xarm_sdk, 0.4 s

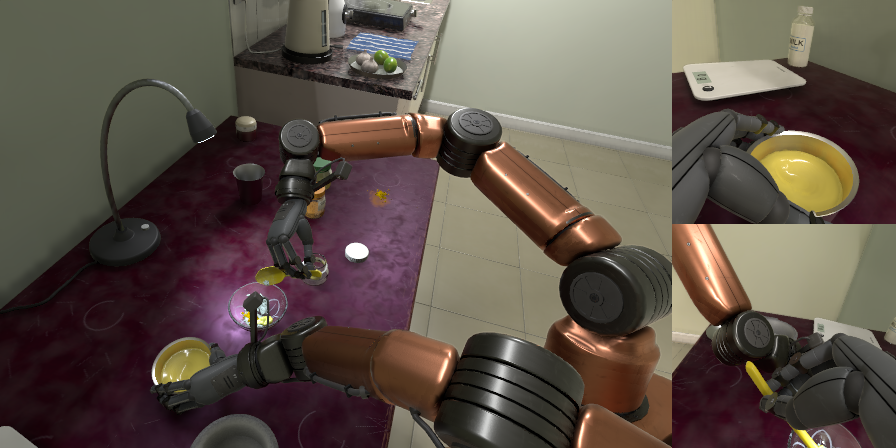R 458 -277 157, -42 49 -77, 66 74 11, 0, tips 13 32 104, 18 45 105, 3 44 106, -10 44 102. L 644 -181 32, 61 -54 -58, -66 -75 0, 81, tips 13 11 103, 19 -90 104, 4 -84 105, -10 -82 102. Camera 480 164 634, -10 -76 -65, -99 7 8
right.set_servo_cartesian([458.2, -276.9, 157.4, 171.9, -39.2, 143.3])
right.set_gripper_position(0)
right.move_thumb(12.5, 32.1, 104.5)
right.move_index(18.3, 45.0, 105.2)
right.move_middle(3.1, 44.4, 105.6)
right.move_ring(-10.1, 43.8, 102.2)
left.set_servo_cartesian([643.7, -181.2, 31.8, 179.6, -54.7, -41.1])
left.set_gripper_position(850)
left.move_thumb(12.8, 10.9, 102.7)
left.move_index(18.9, -90.3, 103.6)
left.move_middle(4.0, -84.1, 105.4)
left.move_ring(-10.5, -82.3, 102.2)

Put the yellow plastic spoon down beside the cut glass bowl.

right.set_servo_cartesian([460.6, -260.5, 113.0, 172.0, -31.2, 148.9])
right.move_thumb(14.4, 61.1, 89.5)
right.move_index(15.9, 25.6, 95.3)
right.move_middle(3.6, 37.5, 102.7)
right.move_ring(-10.3, 40.2, 100.6)
left.set_servo_cartesian([706.8, -189.5, 28.6, 178.7, -54.8, -48.2])
left.set_gripper_position(707)
left.move_thumb(11.8, 0.9, 104.7)
left.move_index(16.1, -79.4, 106.8)
left.move_middle(3.9, -80.1, 106.5)
left.move_ring(-10.1, -81.8, 103.0)
